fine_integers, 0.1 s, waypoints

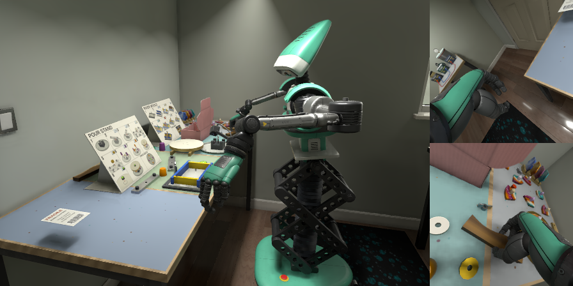R 417 -612 22, -3 2 -100, 86 -50 -3, 18, tips 15 24 124, 15 69 125, 6 44 70, -9 40 61, -21 40 56. L 347 747 174, 0 1 -100, -57 -82 -1, 22, tips 15 -28 125, 23 -66 126, 6 -66 125, -10 -40 66, -21 -39 60. Base. Camera 242 1416 546, 15 -95 -29, -99 -16 0
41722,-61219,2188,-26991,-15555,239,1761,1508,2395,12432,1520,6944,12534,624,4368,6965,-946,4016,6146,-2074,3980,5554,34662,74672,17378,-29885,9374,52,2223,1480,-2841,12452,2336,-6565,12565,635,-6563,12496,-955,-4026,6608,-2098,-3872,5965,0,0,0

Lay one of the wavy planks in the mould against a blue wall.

41674,-61209,2369,-26925,-15502,350,337,1610,4126,12028,1728,5262,12119,619,4362,6844,-953,4019,6112,-2034,4002,5507,34639,74645,17411,-29807,9554,76,2303,1477,-2853,12452,2431,-6516,12565,635,-6581,12590,-965,-4081,6446,-2074,-3864,5967,16,4,-3
